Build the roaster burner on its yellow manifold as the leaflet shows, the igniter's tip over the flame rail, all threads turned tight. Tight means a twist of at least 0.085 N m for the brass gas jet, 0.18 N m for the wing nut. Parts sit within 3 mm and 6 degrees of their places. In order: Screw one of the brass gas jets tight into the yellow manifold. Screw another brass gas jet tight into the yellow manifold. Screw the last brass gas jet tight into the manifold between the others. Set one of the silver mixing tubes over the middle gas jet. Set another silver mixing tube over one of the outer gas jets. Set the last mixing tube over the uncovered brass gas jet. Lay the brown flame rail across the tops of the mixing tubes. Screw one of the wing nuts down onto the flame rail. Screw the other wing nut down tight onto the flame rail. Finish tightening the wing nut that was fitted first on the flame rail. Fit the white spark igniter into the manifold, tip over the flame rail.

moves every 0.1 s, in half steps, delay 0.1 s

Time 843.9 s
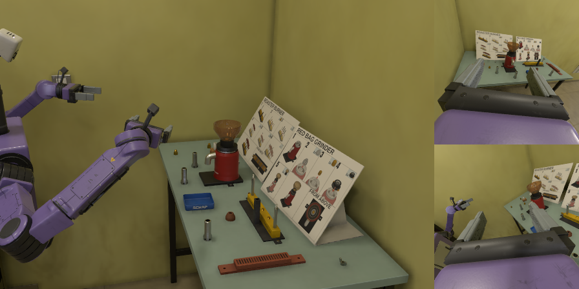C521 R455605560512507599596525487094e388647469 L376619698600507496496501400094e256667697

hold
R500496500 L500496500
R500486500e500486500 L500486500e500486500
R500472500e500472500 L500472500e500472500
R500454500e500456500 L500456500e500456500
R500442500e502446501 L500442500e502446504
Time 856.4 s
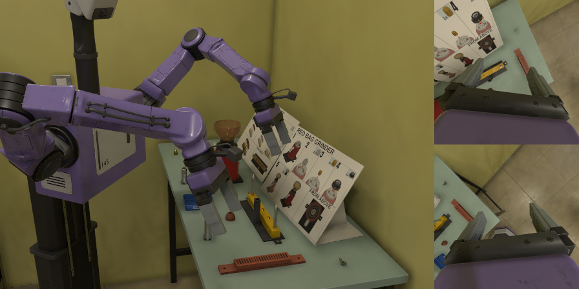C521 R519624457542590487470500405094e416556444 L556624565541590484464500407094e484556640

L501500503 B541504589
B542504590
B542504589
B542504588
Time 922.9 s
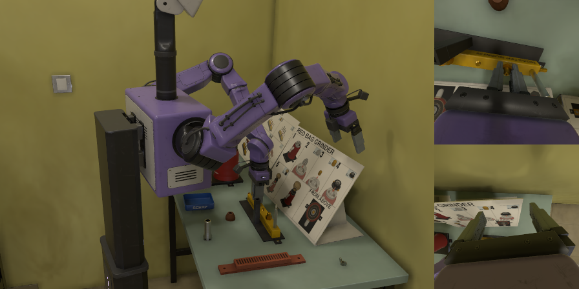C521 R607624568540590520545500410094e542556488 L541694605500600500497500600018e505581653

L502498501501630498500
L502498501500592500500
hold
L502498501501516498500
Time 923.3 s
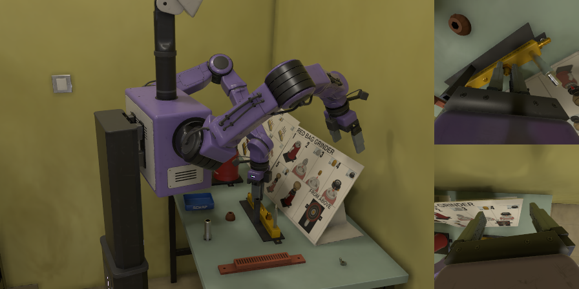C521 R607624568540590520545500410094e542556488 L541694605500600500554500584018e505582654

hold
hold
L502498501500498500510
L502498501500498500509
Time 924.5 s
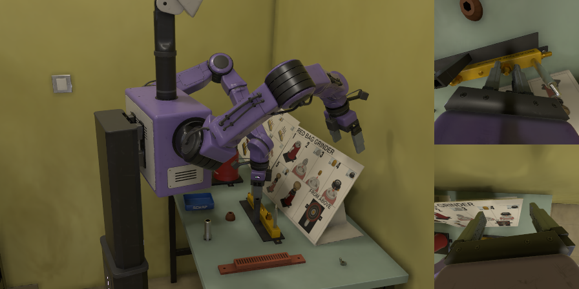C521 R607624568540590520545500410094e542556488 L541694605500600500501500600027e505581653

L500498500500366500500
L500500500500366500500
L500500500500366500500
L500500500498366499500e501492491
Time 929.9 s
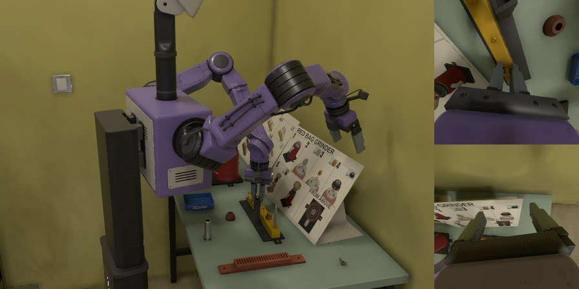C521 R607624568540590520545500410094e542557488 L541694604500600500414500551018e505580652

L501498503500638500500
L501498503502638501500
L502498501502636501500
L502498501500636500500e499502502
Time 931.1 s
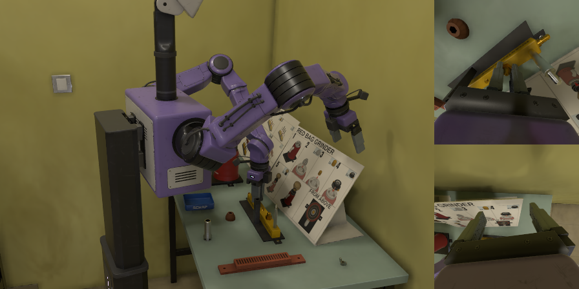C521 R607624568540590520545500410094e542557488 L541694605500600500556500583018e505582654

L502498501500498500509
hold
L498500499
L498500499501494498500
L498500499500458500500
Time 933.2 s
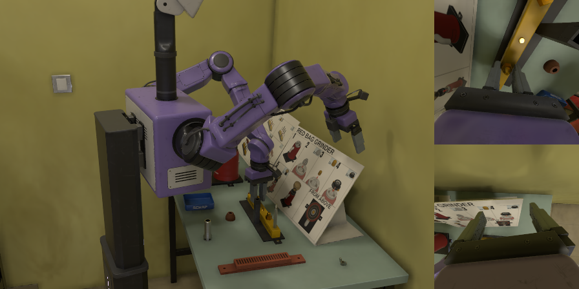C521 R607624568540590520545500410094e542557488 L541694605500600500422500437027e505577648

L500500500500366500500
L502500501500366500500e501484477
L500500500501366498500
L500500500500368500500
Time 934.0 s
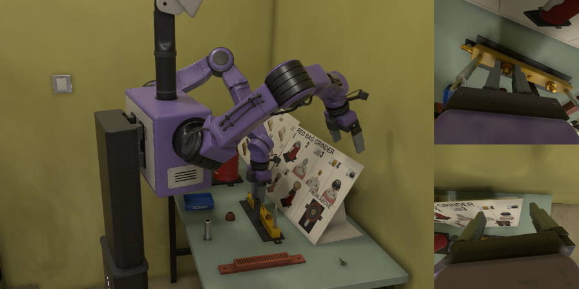C521 R607624568540590520545500410094e542557488 L541694605500600500562500422027e506572641

L500500500501372498500
L498500499500394500500
L500502500500424500500
L500502500500458500500
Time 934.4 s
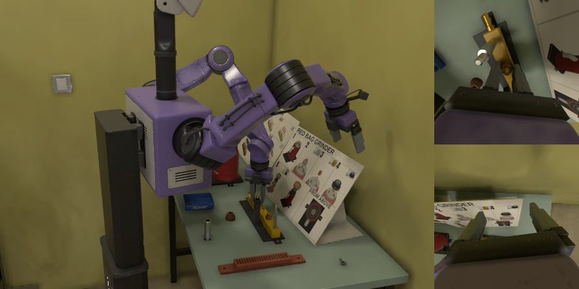C521 R607624568540590520544500410094e542556488 L541694605500600500597500475027e505570636

hold
hold
hold
L500500500500500500473
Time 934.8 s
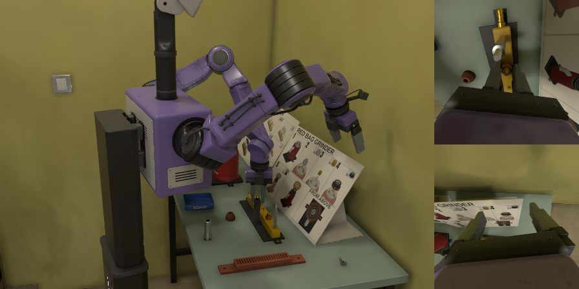C521 R607624568540590520545500410094e542556488 L541695605500600500600500494027e505570635

hold
hold
hold
L500500500500508500500
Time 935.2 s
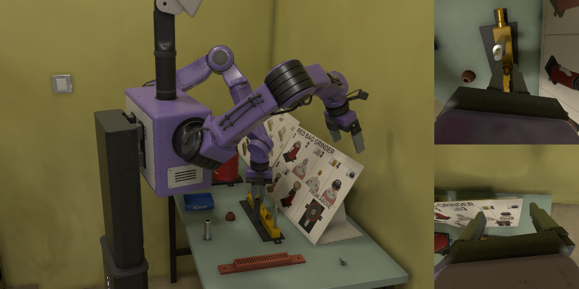C521 R607624568540590520545500410094e542556488 L541694605500600500600500494018e505570635

L500500500500542500500
L500500500500584500500
L500500500500616500500e500514532
L500500500500628500500
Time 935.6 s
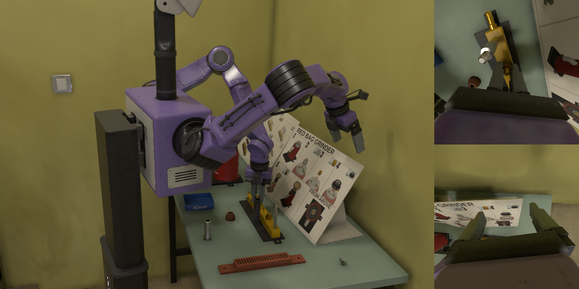C521 R607624568540590520545500410094e542557488 L541695605500600501590500457018e506571638

L500500500500632500500
L500500500500632500500e500516529
L500500500500632500500
L500500500500632500500
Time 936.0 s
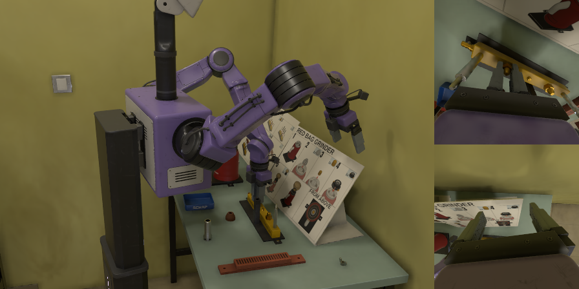C521 R607624568540590520545500410094e542557488 L541695605500600500535500406018e506574643

L500500500502632501500e500514522
L499500502502632501500
L499498502502630501500
L499498502502630501500e500510514
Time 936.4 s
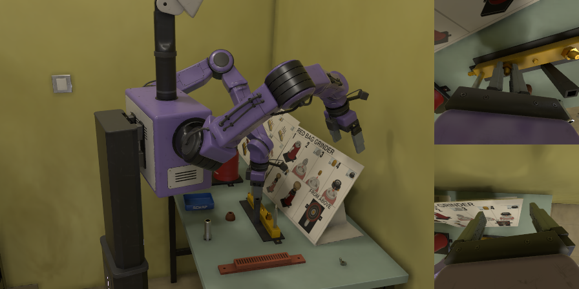C521 R607624568540590520545500410094e542557488 L541695605500600500468500405018e506576646

L499498502502630501500
L499498502500632500500
L499498502500632500500e499510512
L499498502502632501500
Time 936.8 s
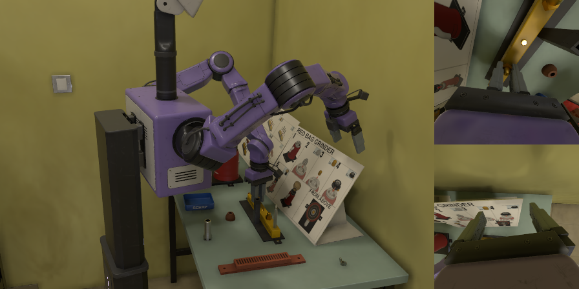C521 R607624568540590520544500410094e542557488 L541695604500600500407500463018e505578650

L499498502502632501500
L499498502502632501500e500506507
L499498502502632501500
L499498502502632501500
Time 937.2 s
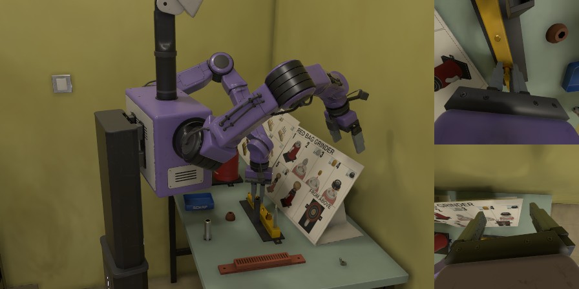C521 R607624568540590520544500410094e542556488 L541695604500600500408500539018e505580652

L499498502502630501500e499504504
L499498502502630501500
L500498500502632501500
L500498500502628501500e500500500
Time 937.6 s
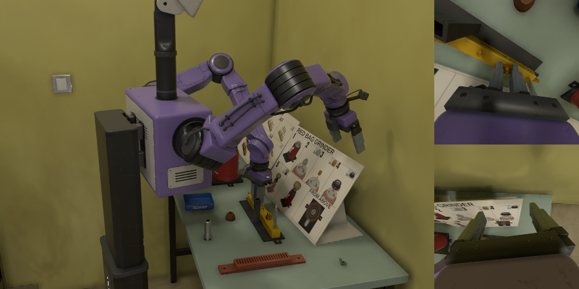C521 R607624568540590520545500410094e542557488 L541695604500600500461500592018e505581653

L500498500500612500500
L500498500500590500500
L500498500500556500500
hold
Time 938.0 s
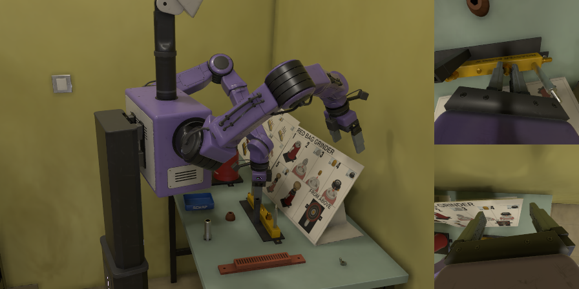C521 R607624568540590520545500410094e542557488 L541695605500600500515500599019e505581653

L499498502500512500500
hold
hold
L499498502500502500510
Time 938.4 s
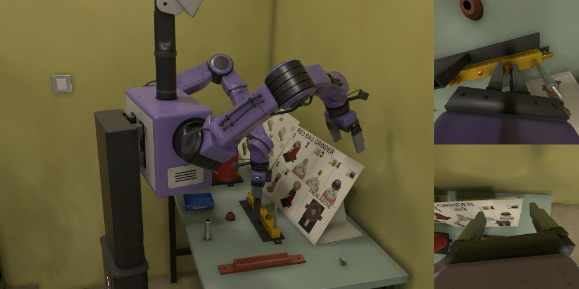C521 R607624568540590520545500410094e542557488 L541695604500600500519500598019e505581653

L499498502500502500508
hold
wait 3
L500500500500496500500
L500500500500460500500
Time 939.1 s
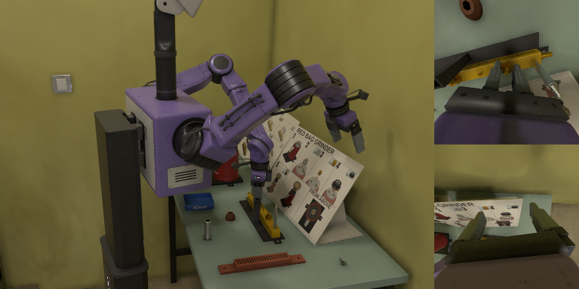C521 R607624568540590520545500410094e542557488 L541694605500600500520500598027e505581654

L500500500500418500500
L498500499500386500500e501492491
L498500499500374500500
L498500499500372500500
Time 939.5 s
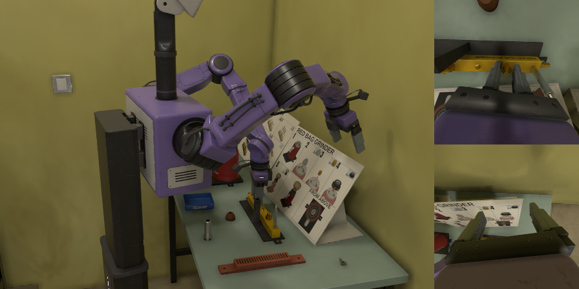C521 R607624568540590520545500410094e542557488 L541695605500600500474500597027e505581652

L500498500500372500500
L500498500500372500500e500494493
L500500500500372500500
L500500500500372500500
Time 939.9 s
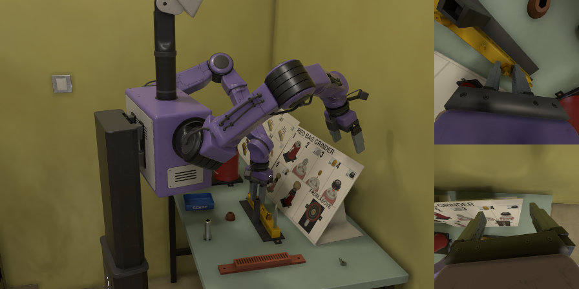C521 R607624568540590520545500410094e542557488 L541694605500600500415500552027e505580651

L500500500500372500500e502490487
L500500500501372498500
L500498500501376498500
L500486500501406498500
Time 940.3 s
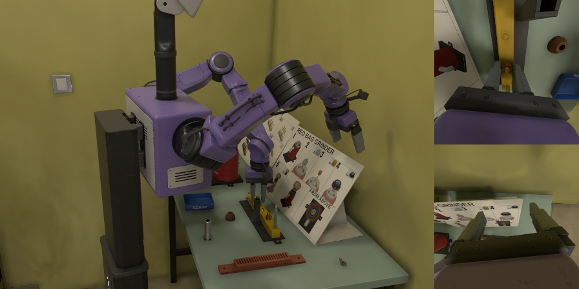C521 R607624568540590520544500410094e542557488 L541695605500600500402500480027e506578649

L500468500498440499500
L500448500498464499500
L499436502500470500500
L500432500500470500500
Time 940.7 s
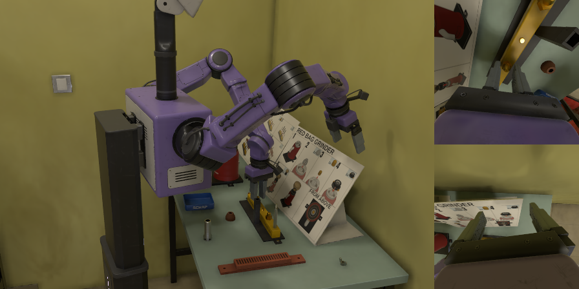C521 R607624568540590520545500410094e542557488 L541689605500600500417500445027e503573651

L498438499500472500500
L500448500500478500500
L498460499500484500500
L500476500499490502500
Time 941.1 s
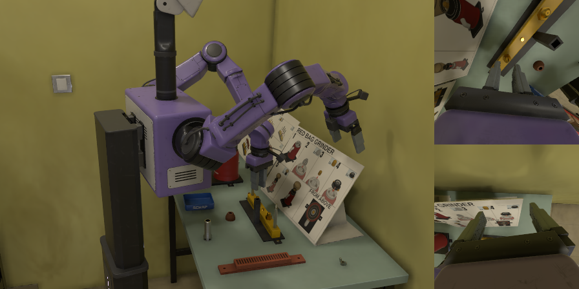C521 R607624568540590520545500410094e542557488 L541679605501600500426501433027e499568652

hold
hold
hold
L503488521502492494515
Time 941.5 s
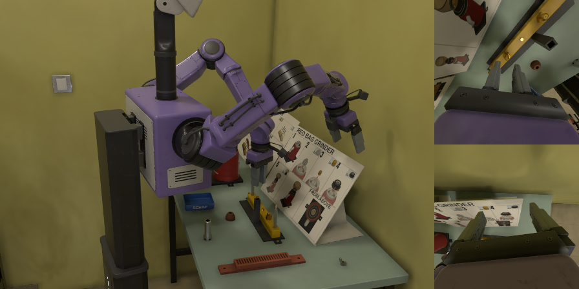C521 R607624568540590520545500410094e542557488 L541677605500600500428500430027e498568653

L504476544503482488500e468468512
L509460572505470482500e448454523
L508452588505464479500e437450529
L510448599504460476500e428452535
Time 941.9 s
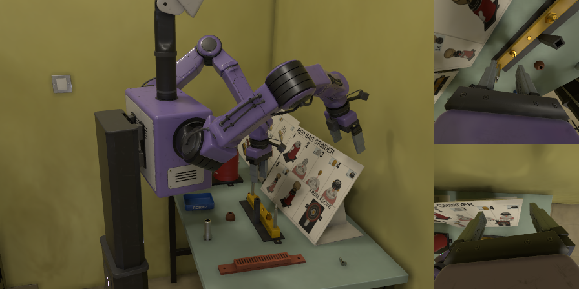C521 R607624568540590520545500410094e542557488 L542672612507600502437506423042e491561656

L508448602502460475500e424456538
L509448605501458477500e422462537
L507448607500458478500e420468535
L505450610499458477500e421476534
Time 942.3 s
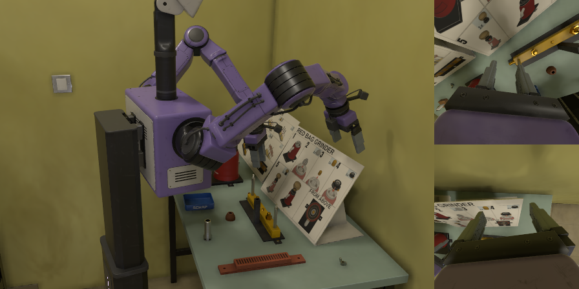C521 R607624568540590520545500410094e542557488 L544663630520598506459514410042e478555663

L500454614497456479500e421482534
L497458619498456482500
L493462621497454483500
L491466624497454486500
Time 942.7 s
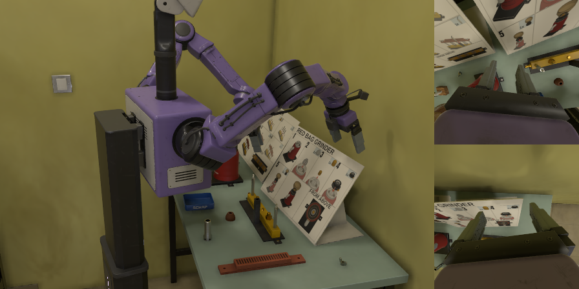C521 R607624568540590520545500410094e542556488 L544656649530595510485516402042e464553669

L487470626496454488500
L482476630497452491500
L476484631496452492500e447510522
L469492631495452494500e454510517
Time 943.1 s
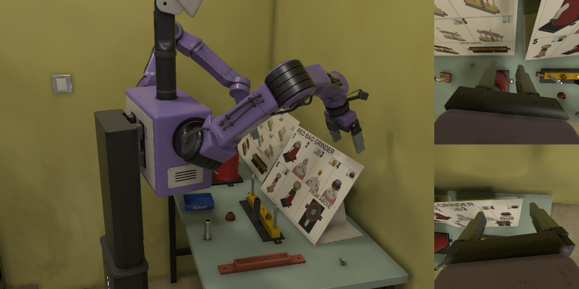C521 R607624568540590520545500410094e542556488 L542651668533593515509513401042e456554674

L463498632495452494500
L456508632496452495500
L451516633497452493500
L444526629499452494500
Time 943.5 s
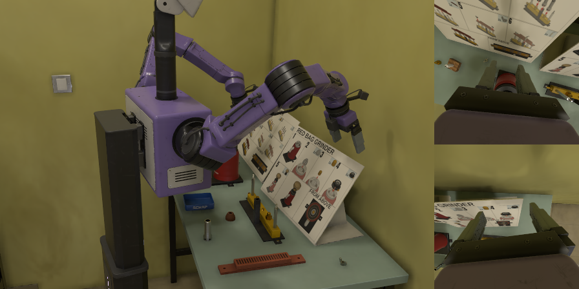C521 R607624568540590520545500410094e542557488 L537650690532593521537508407042e447556677

L439534625498452496500
L432542621498454496500e480524518
L429546619495454497500e481526521
L427552615495456497500
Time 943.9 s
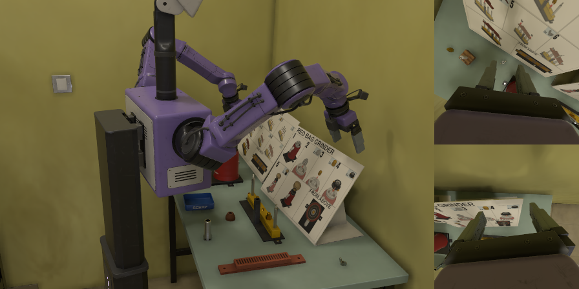C521 R607624568540590520545500410094e542557488 L527656711528592527561505421042e442561681

L425554611494456498500
L424558608491456499500
L423558607490454500500
L425560604487454501500
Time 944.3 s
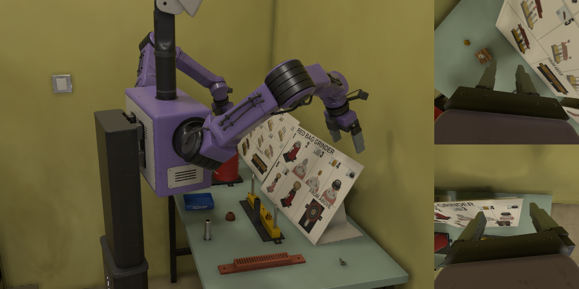C521 R607624568540590520545500410094e542556488 L515665730522593530579501439042e439567686

L426562602488454504500
L431566598487454505500
L435568592487454505500
L446570579488458507500
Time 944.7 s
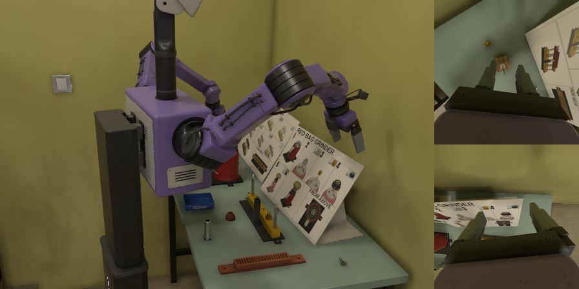C521 R607624568540590520545500410094e542556488 L501677749512596526594498466042e439581692

L456570565489464505500
L471562546492472504500
L485552529495480504500
L495532514499488502500
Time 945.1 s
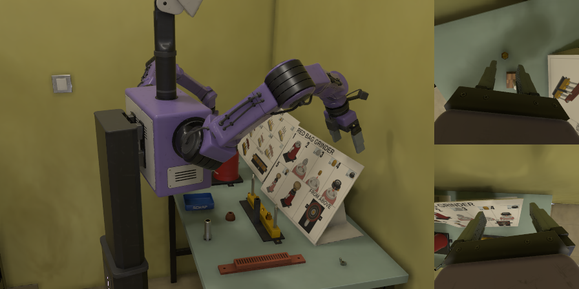C521 R607624568540590520545500410094e542556488 L494689760504598521599499486042e446591695

hold
hold
hold
hold
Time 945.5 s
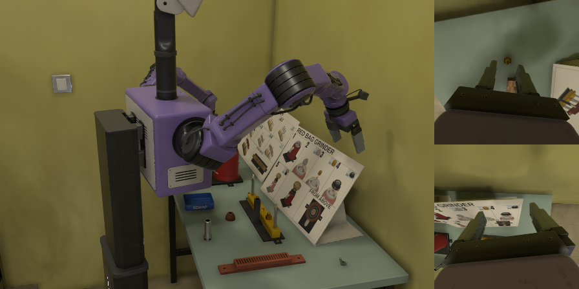C521 R607624568540590520545500410094e542556488 L493691761502598521599500490042e447592696

hold
hold
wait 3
L502508501500492500500
L504520505497484501500
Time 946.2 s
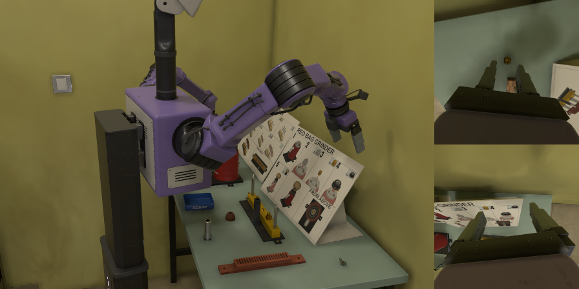C521 R607624568540590520545500410094e542556488 L493691761502598521599500490042e447592696

L506536509497482501500
L505548511500484500500
L503548509500490500500
L502542508
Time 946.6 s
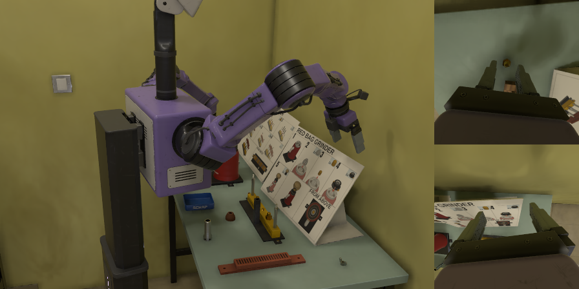C521 R607624568540590520545500410094e542556488 L494698763500598520600500500042e453598696

L500530507
L499522504
L498512503
L500506500
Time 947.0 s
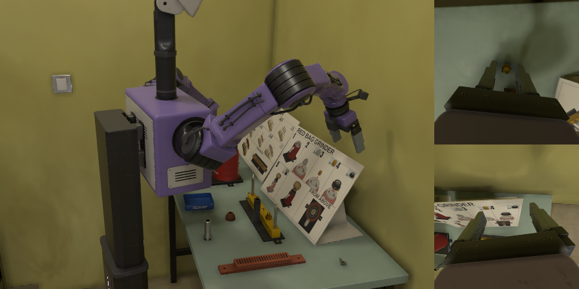C521 R607624568540590520545500410094e542556488 L494703764500598520600500501042e455602696

hold
hold
hold
L500500500500500500460
